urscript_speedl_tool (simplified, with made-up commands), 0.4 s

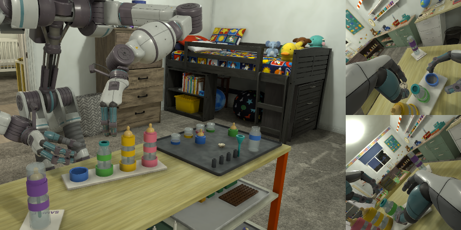R -320 411 983, 97 24 8, 8 1 -100, 73, tips 21 11 153, 30 104 154, 6 104 155. L -196 333 988, 0 100 0, -6 0 100, 21, tips 22 -36 153, 30 -77 155, 6 -77 155. Base. Camera 509, 1 27 96, 100 -4 0

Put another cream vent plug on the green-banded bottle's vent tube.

right: speedl(in_tool([0.000, 0.000, 0.000, 0.00, 0.00, 0.00]), a=5)
right: rq_move(99)
right: set_thumb([0.000, 0.000, 0.000])
right: set_index([0.000, 0.000, 0.000])
right: set_middle([0.000, 0.000, 0.000])
left: speedl(in_tool([0.051, 0.017, 0.012, 0.00, 0.00, 0.00]), a=5)
left: rq_move(244)
left: set_thumb([-0.002, 0.004, 0.000])
left: set_index([0.001, -0.002, -0.002])
left: set_middle([0.001, 0.002, -0.002])
set_base([0.000, 0.000, 0.000])
